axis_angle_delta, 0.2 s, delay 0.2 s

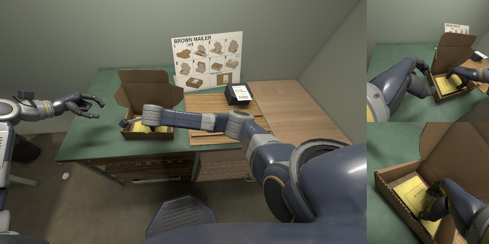R 514 41 866, 4 2 -100, 99 9 5, 57, tips 15 11 125, 21 83 125, 4 83 125, -12 84 121, -28 86 109. L 537 228 997, -16 -73 -67, -96 26 -5, 42, tips 15 -18 124, 24 -75 125, 6 -75 125, -10 -40 66, -22 -39 60. Base. Head -14 54. Camera 100 -17 1419, 56 -14 -81, -25 -97 0

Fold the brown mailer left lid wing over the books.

right position: -0.1 -0.1 -1.8; rotation: -0.40 -0.89 -0.20 1.5; gripper: 5.7; thumb: 0.2 0.0 0.1; index: 0.0 0.0 0.0; middle: 0.0 0.0 0.0; ring: 0.0 0.0 0.0; little: 0.0 0.0 0.0
left position: 2.5 0.1 -0.2; rotation: -0.52 0.18 0.84 10.4; gripper: 5.7; thumb: 0.0 0.7 0.0; index: 0.0 -0.8 0.0; middle: 0.0 -0.8 0.0; ring: 0.0 0.0 0.0; little: 0.0 0.0 0.0
base: 0.0 0.0 0.0
head: 0.1 0.0
